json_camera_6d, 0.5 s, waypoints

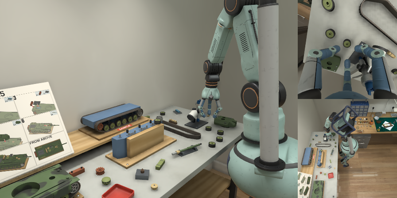R 320 81 1266, 0 96 27, -73 -19 66, 43, tips 0 -29 146, 26 15 147, -26 15 146. Base. Camera 530, 0 -96 -28
{"arm": {"position": [0.320, 0.081, 1.266], "rotation": [-0.685, 0.199, -0.701, -0.728, -0.186, 0.660], "gripper": 0.043, "thumb": [0.000, -0.029, 0.146], "index": [0.026, 0.015, 0.147], "middle": [-0.026, 0.015, 0.146]}, "base": [0.000, 0.000, 0.000]}

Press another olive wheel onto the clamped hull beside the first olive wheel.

{"arm": {"position": [0.320, 0.112, 1.276], "rotation": [-0.687, 0.206, -0.696, -0.726, -0.190, 0.661], "gripper": 0.043, "thumb": [0.000, -0.029, 0.146], "index": [0.025, 0.014, 0.146], "middle": [-0.025, 0.015, 0.146]}, "base": [0.000, 0.000, 0.000]}
